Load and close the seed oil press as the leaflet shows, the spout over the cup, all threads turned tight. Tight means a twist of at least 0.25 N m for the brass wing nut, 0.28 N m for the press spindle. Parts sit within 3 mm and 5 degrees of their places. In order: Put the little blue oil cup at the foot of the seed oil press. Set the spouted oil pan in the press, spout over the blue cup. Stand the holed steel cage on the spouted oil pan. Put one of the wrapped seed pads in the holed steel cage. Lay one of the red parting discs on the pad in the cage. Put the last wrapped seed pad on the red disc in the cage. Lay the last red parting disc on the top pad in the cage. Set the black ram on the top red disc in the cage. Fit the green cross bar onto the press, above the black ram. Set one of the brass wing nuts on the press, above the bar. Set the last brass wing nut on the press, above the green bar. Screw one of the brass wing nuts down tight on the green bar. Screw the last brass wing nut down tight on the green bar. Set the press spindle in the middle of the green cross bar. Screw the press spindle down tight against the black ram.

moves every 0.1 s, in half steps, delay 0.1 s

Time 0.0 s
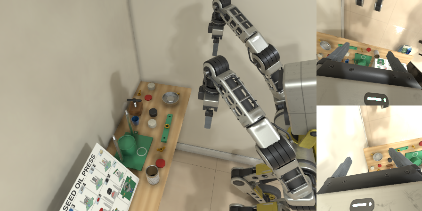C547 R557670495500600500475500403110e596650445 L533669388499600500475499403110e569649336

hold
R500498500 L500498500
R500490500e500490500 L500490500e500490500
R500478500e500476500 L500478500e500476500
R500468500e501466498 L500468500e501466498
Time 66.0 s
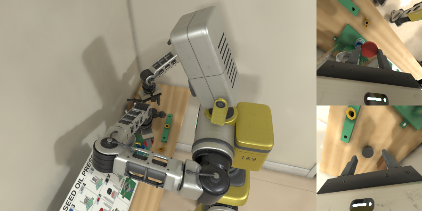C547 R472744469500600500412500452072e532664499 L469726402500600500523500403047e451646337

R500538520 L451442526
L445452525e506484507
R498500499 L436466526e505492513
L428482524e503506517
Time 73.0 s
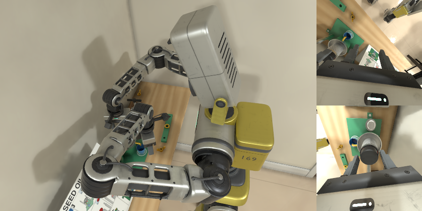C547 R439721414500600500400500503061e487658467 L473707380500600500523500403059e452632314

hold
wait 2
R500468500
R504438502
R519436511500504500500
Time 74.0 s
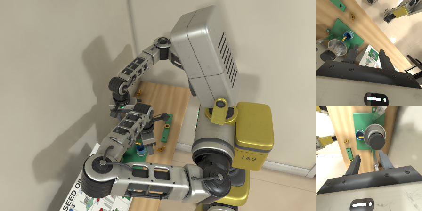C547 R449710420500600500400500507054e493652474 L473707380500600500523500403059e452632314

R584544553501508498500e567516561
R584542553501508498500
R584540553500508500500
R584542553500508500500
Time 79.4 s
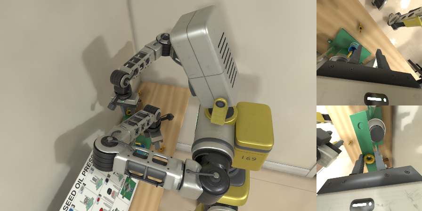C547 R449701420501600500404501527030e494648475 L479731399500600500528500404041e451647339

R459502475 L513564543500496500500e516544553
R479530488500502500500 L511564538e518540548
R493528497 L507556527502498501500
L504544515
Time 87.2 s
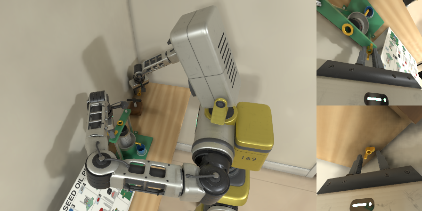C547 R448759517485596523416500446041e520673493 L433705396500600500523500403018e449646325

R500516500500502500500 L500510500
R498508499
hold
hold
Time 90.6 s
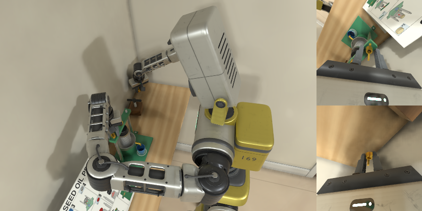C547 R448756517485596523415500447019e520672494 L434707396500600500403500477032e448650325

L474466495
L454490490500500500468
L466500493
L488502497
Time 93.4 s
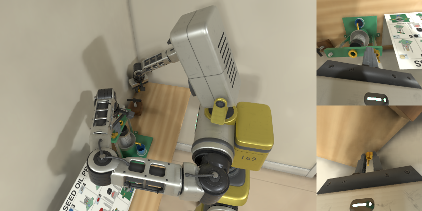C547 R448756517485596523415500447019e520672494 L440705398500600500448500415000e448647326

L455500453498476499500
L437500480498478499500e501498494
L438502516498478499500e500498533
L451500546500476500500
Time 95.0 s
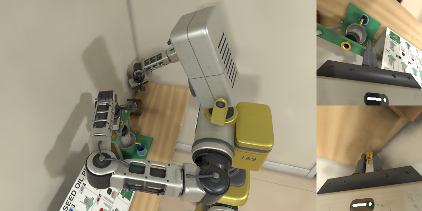C547 R448756517485596523415500447019e520672494 L441705397500600500500500400000e449646325

L460500453500476500500
L439500479499476502500
L436500515497476501500
L452500544498476499500
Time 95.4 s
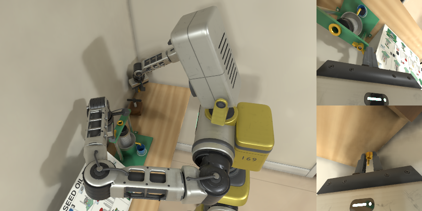C547 R448756517485596523415500447019e520672494 L433705389500600501517501401000e448646318

L485500561500478500500
L515500564502478501500e508494561
L545500547502476501500
L563498520501476503500
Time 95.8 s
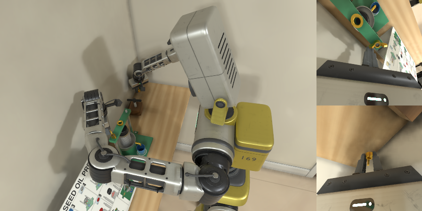C547 R448756517485596523415500447019e520672494 L428705400501600500534500406000e449647331

L562500484500478500500
L547500455500478500500
L516500439501476498500
L488500435499476497500
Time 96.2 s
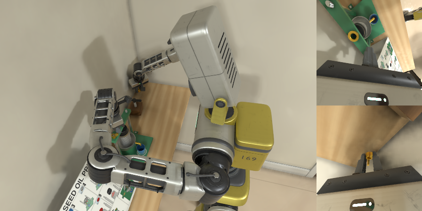C547 R448756517485596523415500447019e520672494 L440705398499600500550501413000e449644326

L456500456498478499500
L442498483498478499500
L459484494e502490505
L487472505500496500500
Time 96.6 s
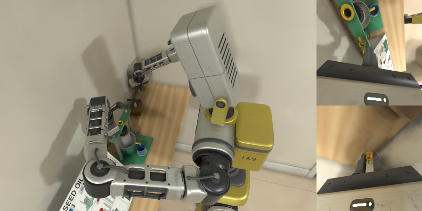C547 R448756517485596523415500447019e520672494 L433705389500600500565500424000e449645319

L507476527
L517492545499500502540
L514500533499500502540
L504500511500500500538
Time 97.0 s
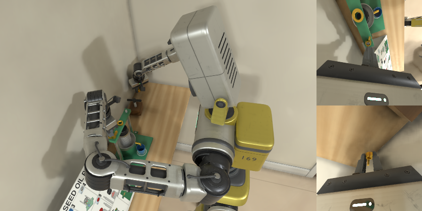C547 R448756517485596523415500447019e520671494 L433701394500600500566500425012e449642324

L500500500
L500504500
L500524500
L500542500
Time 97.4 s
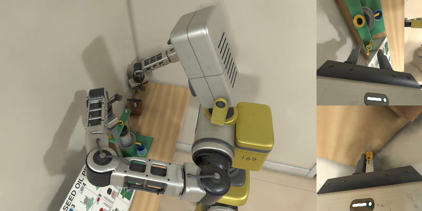C547 R448756517485596523415500447019e520671494 L434701396500600500566500425050e449643325

L500536500
L500516500500500500460
L500504500500500500460
L500502500500500500460
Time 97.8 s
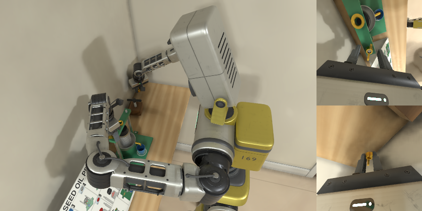C547 R448756517485596523415500447019e520671494 L434708396500600500566500425048e449646326

L500500500502500501481
L500500500500506500500
L500500500500538500500
L500500500500570500500e500504496
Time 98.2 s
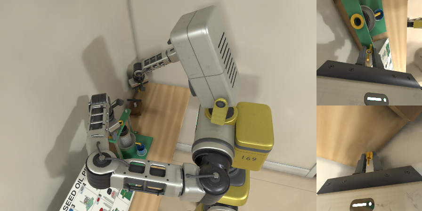C547 R448756517485596523415500447019e520671494 L434708396500600500565500424018e449646325

L500500500502584501500
L500500500502586501500
L500500500500586500500e500504500
L500500500500588500500
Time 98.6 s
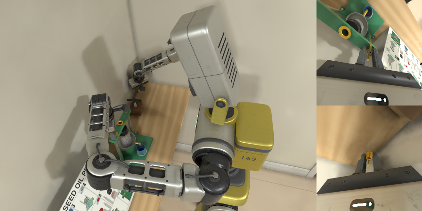C547 R448756517485596523415500447019e520671494 L434708396500600500512500401018e448648325

L500502500500590500500
L500502500500582500500
L500502500500550500500e500500500
hold
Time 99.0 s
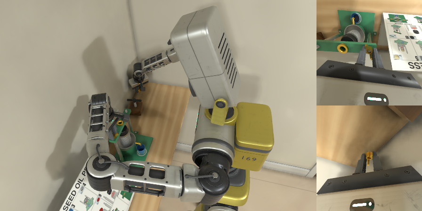C547 R448756517485596523415500447019e520672494 L434707396500600500450500413018e448649325

hold
hold
L500502500500506500526
hold
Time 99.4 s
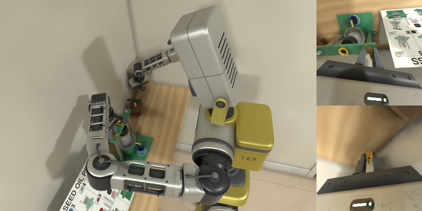C547 R448756517485596523415500447019e520672494 L434707396500600500445500416018e448649325

hold
hold
R499486493500496500500 L500482500
R499460482500490500500 L500450500
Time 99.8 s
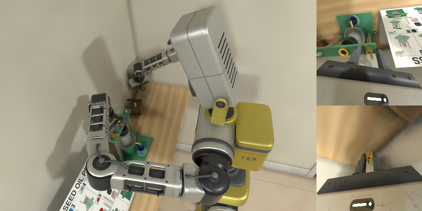C547 R448756517485596523415500447019e520672494 L434708396500600500443500418044e448649325

R499442462500480500500 L502428490
R497436439500472500500 L508424473
R495436423500468500500 L516444446e506468443
R497438415500466500500 L524478417e506484413
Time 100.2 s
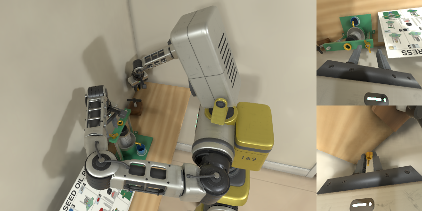C547 R448745509482596521424500435019e525667496 L435694393500600500443500418044e449643322

R498442413500464500500 L528502399e509500397
R496446412499464497500 L530510395e517506394
R496446412499464497500 L530510395
R497446411500466500500e489480500 L530510395
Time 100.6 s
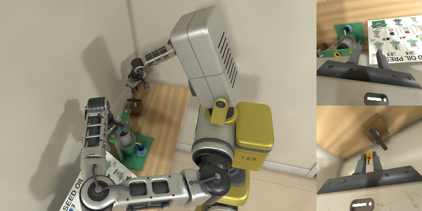C547 R447732490477596516444500417019e527662497 L440692372500600500443500418044e451641301

R497446411500466500500e485478495 L530518399
R497446411500464500500e483480494 L528534409
R496448412498464499500e479482493 L519552434
R496446412498464499500e471476487 L509566467
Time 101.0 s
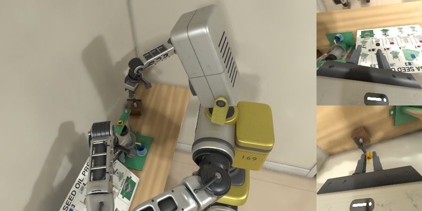C547 R446720470474596509468500405019e525658496 L447697350500600500443500418044e459645279

R498448413500464500500 L502556490
R498446413500464500500 L501526498500500500500
R497446411498464499500
R497452409500464500500
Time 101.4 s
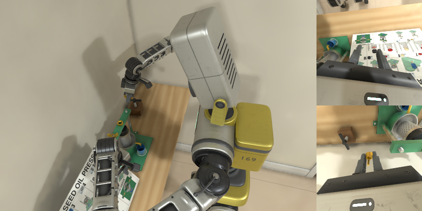C547 R445708450472596501496500400019e518653493 L448707346500600500443500418044e461651275

R499470420500468500500
R500492443500474500500
R500506467498484499500
R499506487
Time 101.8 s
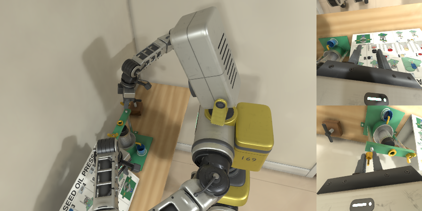C547 R445701433473596495520500402019e509649488 L448707346500600500443500418044e462651275

R499502497499498502500
hold
hold
R501504503
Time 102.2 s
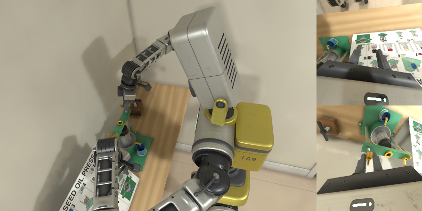C547 R445702431473596493523500403019e509650488 L448707346500600500443500418044e461651275

R501510503
R501514503
R499516502
R500514500
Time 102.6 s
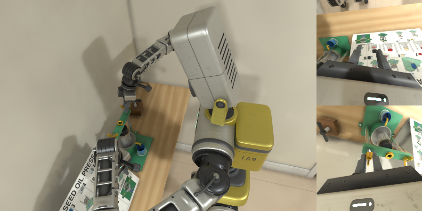C547 R445704432473596493523500403019e509651488 L448707346500600500443500418044e461651275

R500512500
R500508500
hold
hold
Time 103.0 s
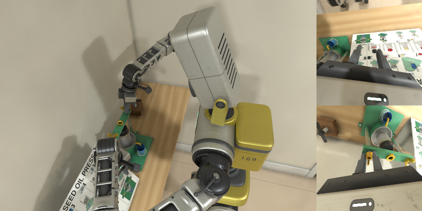C547 R444706432472596493523500403019e509652488 L448707346500600500443500418044e461651275

hold
R502502501501544498500
R502502501501588498500e470482478
R502502501499602497500
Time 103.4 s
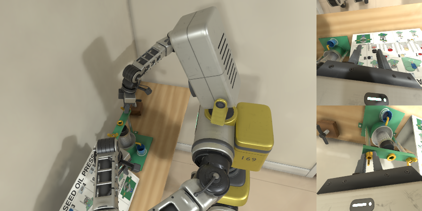C547 R444706432472596497510500401019e507652487 L448707346500600500443500418044e461651275

R502502501498604499500
R502502501500604500500
R502502501500604500500
R500502500498604499500e465494462
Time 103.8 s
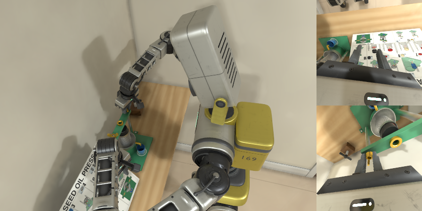C547 R444706432478596518437500422019e499649480 L448707346500600500443500418044e461650275

R500502500498596499513
R500502500500558500500
hold
R500498500499502502500
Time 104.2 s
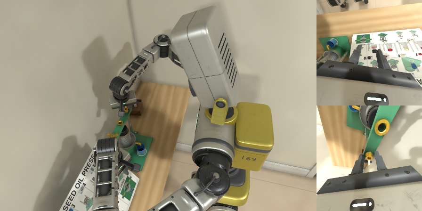C547 R444707432494596527403500476032e493648474 L448707346500600500443500418044e461650275

R500494500
R500474500
R496458500496500498500
R473470507471500491500
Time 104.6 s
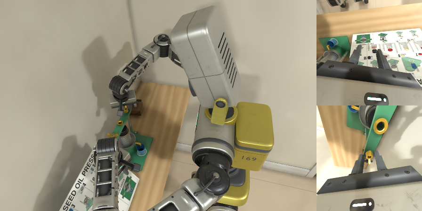C547 R445704432493596527403500477032e493647474 L448707346500600500443500418044e461650275

R454490514448500488468
R465500515460500491500
R489502506486500498500
hold
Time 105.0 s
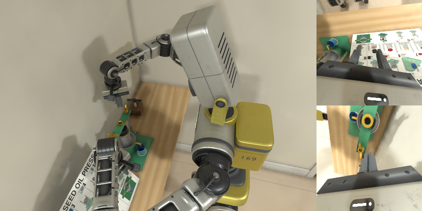C547 R438700434500600501403500477000e495650477 L448707346500600500443500418044e461650275

R501502498
R500518500
R503532503500498500500
R519524522500492500500
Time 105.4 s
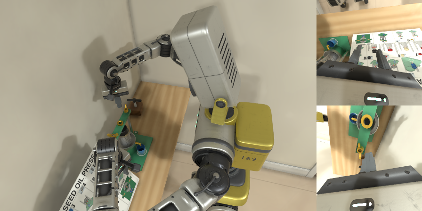C547 R438702434500600500403500477000e495651477 L448707346500600500443500418044e461650275

R538510537500486500500
R556500521500482500500
R563500491501482498500
R547500460501482498500
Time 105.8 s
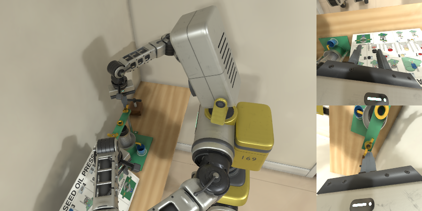C547 R445705439499600500405499468000e502653484 L448707346500600500443500418044e461650275

R523500440501482498500
R489500436498482499500e461490465
R460498447498482499500
R440498477500482500500
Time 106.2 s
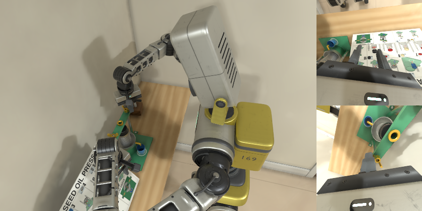C547 R450705428500600500411500455000e499652481 L448707346500600500443500418044e461650275

R435500508499480502500
R451500541499482502500
R474500563500482500500
R510500566500482500500
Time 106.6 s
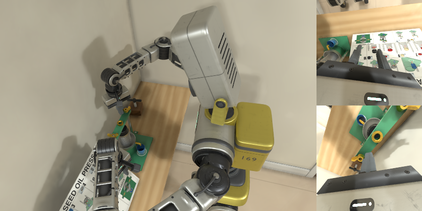C547 R439705429500600500418500443000e493652475 L448707346500600500443500418044e461650275

R540502551500482500500
R560500523502482501500
R565500492502482501500
R549500461500482500500
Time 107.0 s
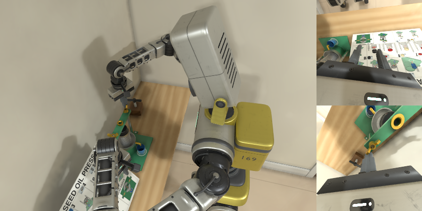C547 R445705439500600500427500432000e502653483 L448707346500600500443500418044e461650275

R525500439501482498500
R491500437501482498500
R460498447498482499500
R441498475498482499500
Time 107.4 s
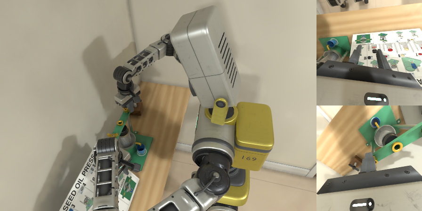C547 R450705428500600501437501422000e499653481 L448707346500600500443500418044e461650275

R435500508500482500500
R451502541499482502500
R475500561499482502500
R511500564500482500500e535496535
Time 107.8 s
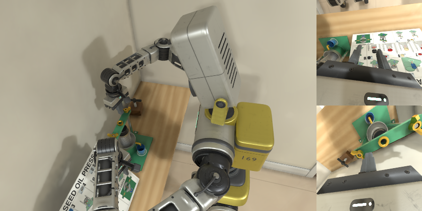C547 R438705429500600500448500414000e493653475 L448707346500600500443500418044e461650275

R540500553502482501500
R559500525502482501500
R563500491500482500500
R544500461500482500500
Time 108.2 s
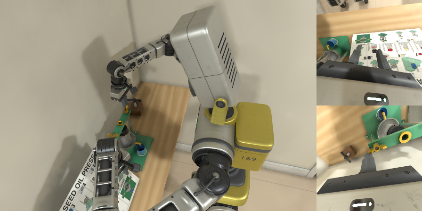C547 R445705439500600500461500408000e502653484 L448707346500600500443500418044e461650275

R521500444500482500500
R506500459
R503500484499496497500
hold
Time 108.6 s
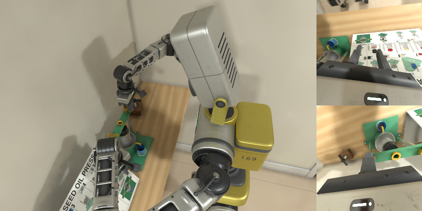C547 R451705430499600500472500404000e501653483 L448707346500600500443500418044e461650275

hold
R481500478500492500500
R461500460500484500500
R444500473500482500500
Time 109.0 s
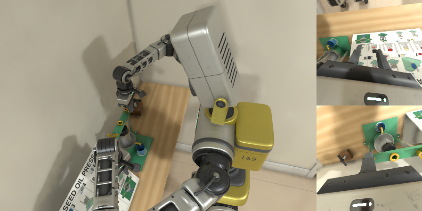C547 R450705429500600500475500403000e499653481 L448707346500600500443500418044e461650275

R437500504499482502500
R451500539499482502500
R476500562500482500500
R510500566500482500500
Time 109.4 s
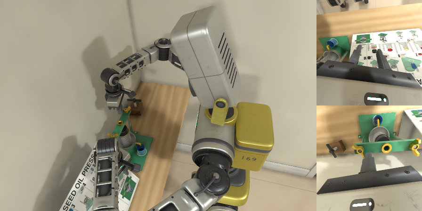C547 R438705429500600500489500401000e493654475 L448707346500600500443500418044e461650275

R539500555499482502500
R560500523500482500500e545494540
R564500489502482501500
R549500459502482501500
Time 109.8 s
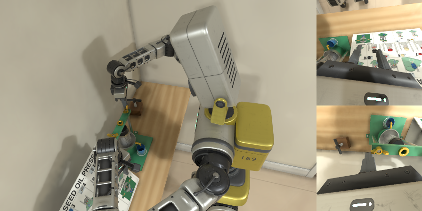C547 R445705439500600499503499400000e502654484 L448707346500600500443500418044e461650275

R524500438501482498500
R489500436499482497500
R463500446498482499500
R444500479500482500500
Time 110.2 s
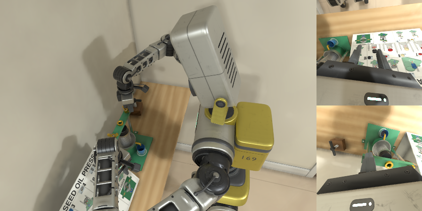C547 R450705428500600500516500401000e499653481 L448707346500600500443500418044e461650275

R441498509500482500500
R463484514
R491470511
R517476521
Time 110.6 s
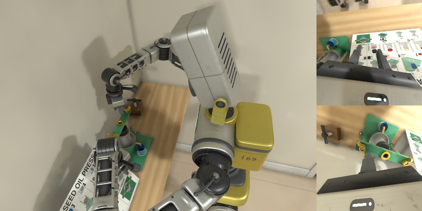C547 R440704427500600500528500404000e493653475 L448707346500600500443500418044e461650275

R534492533500500500540
R526500525500500500540
R509500509500500500540
R500500500500500500520
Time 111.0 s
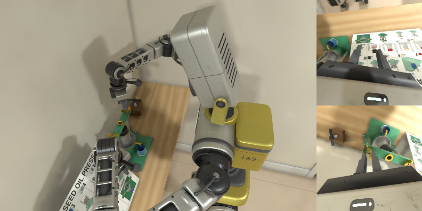C547 R445701432500600500528500404030e498652480 L448707346500600500443500418044e461650275

hold
hold
R500504500
R500524500
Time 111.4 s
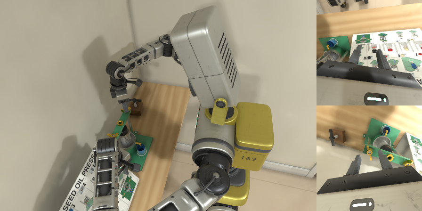C547 R445701432500600500528500404050e498652480 L448707346500600500443500418044e461650275

R500542500
R500534500
R500516500500500500460
R500506500500500500460
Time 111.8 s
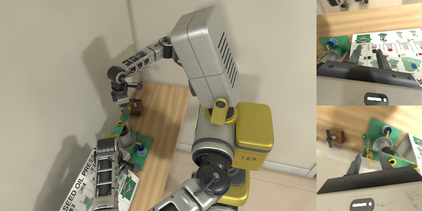C547 R445707432500600500528500404050e498655480 L448707346500600500443500418044e461650275

R500502500500500500460
R499500502500500500482
R499500502500506500500
R499500502500536500500
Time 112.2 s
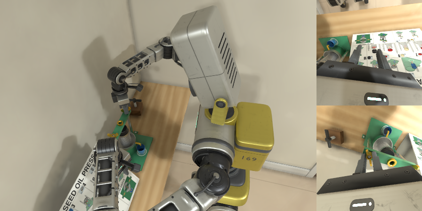C547 R445708432500600500528500404018e498655480 L448707346500600500443500418044e461650275

R499500502500570500500e502490501
R499500502500584500500
R499500502500588500500
R499500502500588500500
